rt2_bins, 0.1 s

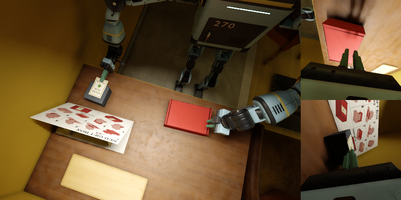R 375 -641 78, 98 -16 -10, 10 -2 99, 0. L 530 -15 161, -1 -34 -94, 100 -4 1, 14. Base. Camera 735 -281 1074, -28 -5 -96, -19 98 0

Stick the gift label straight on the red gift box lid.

0 126 128 128 128 128 128 254 128 128 128 128 128 128 222 128 128 128
